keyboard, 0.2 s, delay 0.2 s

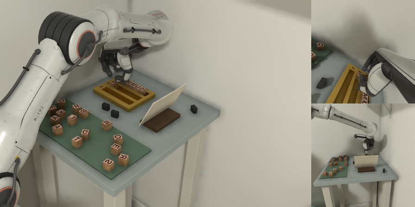R -104 727 1234, -10 99 6, -73 -11 68, 6, tips 24 47 155, 25 87 157, 9 62 105, -14 58 93, -30 55 84. Camera 769, 3 55 83, 100 -6 0

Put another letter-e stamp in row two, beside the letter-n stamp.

> d1 r6 s42 i2 z4
